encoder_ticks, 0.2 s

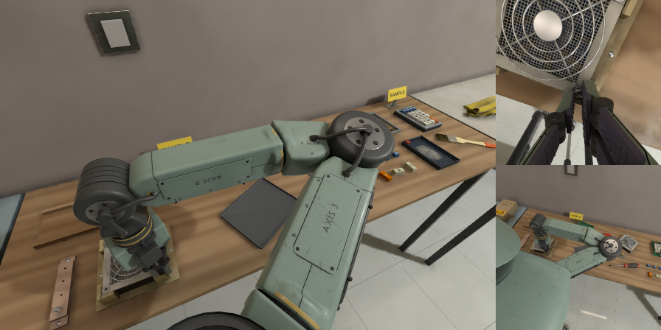R joints 58 101 -76 146 -73 88 65, 481 81 61, 0 0 -100, 42 -91 0, 8. Torso joints 611. Base. Head -20 44. Camera 233 -28 544, 68 -25 -70, -34 -94 0
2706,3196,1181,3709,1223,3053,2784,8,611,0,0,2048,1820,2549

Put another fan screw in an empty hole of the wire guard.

2710,3202,1206,3706,1246,3062,2776,8,611,0,0,2048,1821,2549
